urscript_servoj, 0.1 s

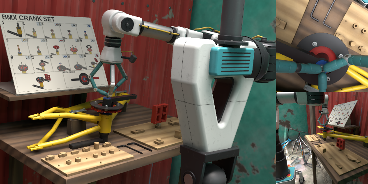R joints 93 30 -81 111 91 -98 -15, 549 -38 154, 1 0 -100, -10 99 0, 5, tips 0 -8 165, 9 4 166, -8 5 166. Torso joints 309. Base. Camera -675 800 531, 76 -61 -22, -60 -79 11
servoj([1.6173, 0.5208, -1.4143, 1.9294, 1.5947, -1.7155, -0.2664])
rq_move(247)
set_thumb([0.000, -0.008, 0.165])
set_index([0.009, 0.004, 0.166])
set_middle([-0.008, 0.005, 0.166])
set_torso([0.309])
set_base([0.000, 0.000, 0.0000])

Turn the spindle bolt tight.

servoj([1.6154, 0.5228, -1.4132, 1.9296, 1.5950, -1.7182, 0.3163])
rq_move(255)
set_thumb([0.000, -0.001, 0.161])
set_index([-0.003, -0.002, 0.159])
set_middle([0.002, -0.002, 0.160])
